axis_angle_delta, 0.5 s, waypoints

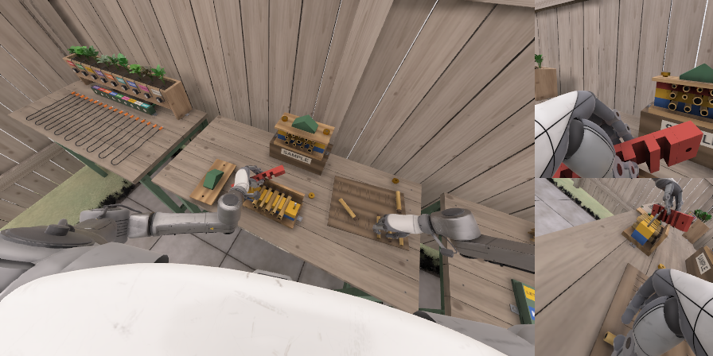R 421 -405 44, 0 0 -100, 19 98 0, 7, tips 17 34 122, 18 68 124, 7 47 80, -11 44 71. L 535 124 145, 54 -46 -70, -81 -51 -29, 19, tips 16 -32 134, 26 -67 135, 7 -68 135, -11 -43 67. Base. Camera 124 12 771, 55 11 -83, 19 -98 0

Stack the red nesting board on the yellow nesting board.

right position: 0.0 0.0 0.0; gripper: 0.7; thumb: 0.0 0.0 0.0; index: 0.0 0.0 0.0; middle: 0.0 0.0 0.0; ring: 0.0 0.0 0.0
left position: 0.0 0.1 2.0; gripper: 0.5; thumb: 0.3 -2.8 -1.0; index: -0.2 1.4 -0.5; middle: -0.1 1.3 -0.6; ring: 0.0 -0.1 -0.6
base: 0.0 0.0 0.0
